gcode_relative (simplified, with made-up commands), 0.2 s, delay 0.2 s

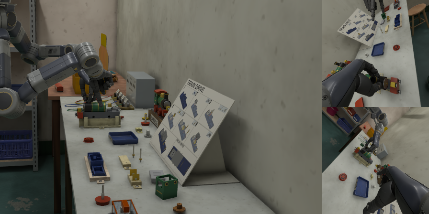R 471 -216 201, 30 14 -94, 21 96 21, 72, tips 15 -12 123, 15 106 124, 6 43 74, -10 40 67, -21 39 60. L 448 100 130, 0 1 -100, -60 80 1, 13, tips 17 -33 124, 23 -61 125, 6 -62 124, -10 -40 61, -21 -40 55. Base. Camera 269 -1730 517, 27 94 -22, 96 -27 5

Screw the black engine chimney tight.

T1 G91 G1 X0.0 Y0.0 Z0.0 A0.0 B0.0 C0.0 S71.6
T2 G91 G1 X0.5 Y0.4 Z0.3 A0.3 B0.1 C-22.5 S0.0
T2 M100 (ring) 0.1 -0.2 -1.2
